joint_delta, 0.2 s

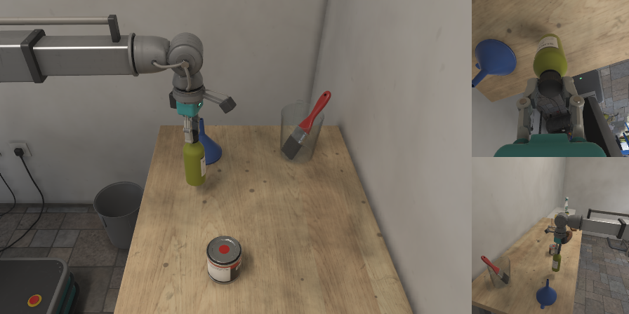R joints -2 156 156 0 -90 22, 843 32 198, 0 0 -100, -33 -94 0, 26. Torso joints 754. Camera 925 -651 702, 2 76 -64, 100 -2 1

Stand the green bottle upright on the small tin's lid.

R500500500500500500474 T528
